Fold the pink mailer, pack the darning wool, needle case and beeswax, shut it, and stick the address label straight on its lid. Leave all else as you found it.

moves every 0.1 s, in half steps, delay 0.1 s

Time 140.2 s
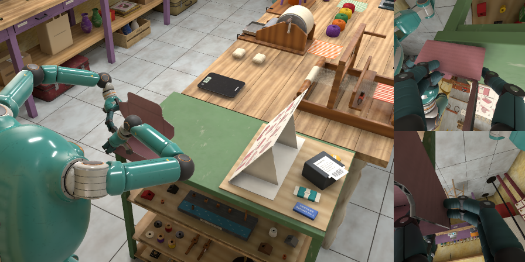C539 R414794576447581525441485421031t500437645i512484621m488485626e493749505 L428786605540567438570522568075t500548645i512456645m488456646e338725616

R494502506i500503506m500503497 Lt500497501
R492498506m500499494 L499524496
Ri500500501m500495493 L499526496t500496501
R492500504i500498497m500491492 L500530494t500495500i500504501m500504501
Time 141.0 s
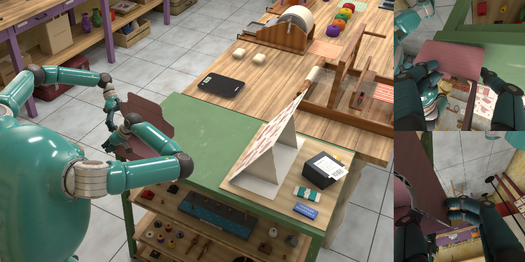C539 R414793576446581522440481422032t500436646i512485624m488486623e492749506 L428786605540566437569523568075t500546645i512454645m488454646e338726616

Rm500493501 Lm500506501
Rm500492499 Lm500505500
Rm500492495 Lt500497500
Rm500493491
Li500505502
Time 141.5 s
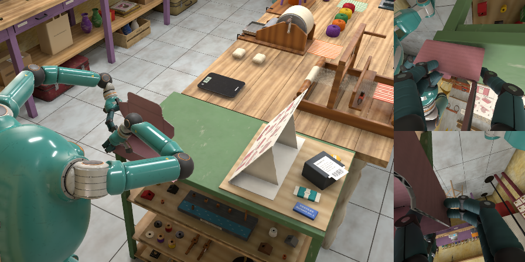C539 R413793576445581522440481422032t500435646i512485623m488484626e492749506 L428786605540566437569523568075t500546645i512454645m488454646e338726616

R496498505 L499534496
R497494503 L501534498t500497500m500504501e504504499
R497488503 L501534498e502504501
R497484503m500501497 Lt500496500m500506500
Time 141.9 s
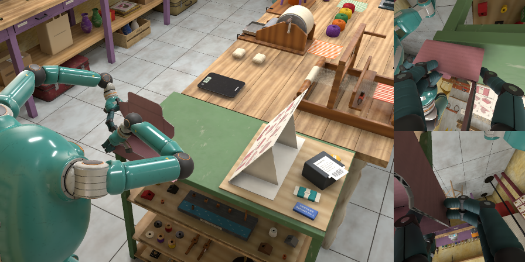C539 R413792576445581521441480422030t500437646i512485623m488484624e492748506 L429786606540566436570524568077t500546645i512452645m488452646e339725615

R496484505m500503496 Lt500494500i500509501m500509500
R496482505m500504498 Lt500493500i500510501m500510500
Rm500503497
Rm500499498
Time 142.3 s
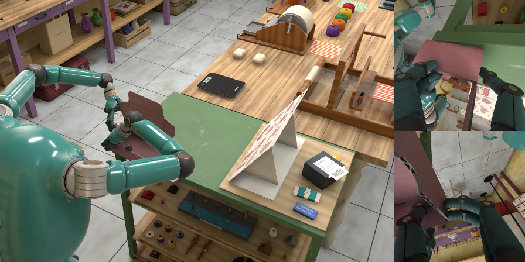C539 R413790576445581521441479422029t500440647i512485623m488488622e493747506 L428786606539566436570524568076t500545645i512452645m488452646e339725616

Rm500496498
Lt500495500i500509502m500509501
Lt500496500
Rm500495501 Li500508502m500508501
Rm500493501 Lt500497500m500508500
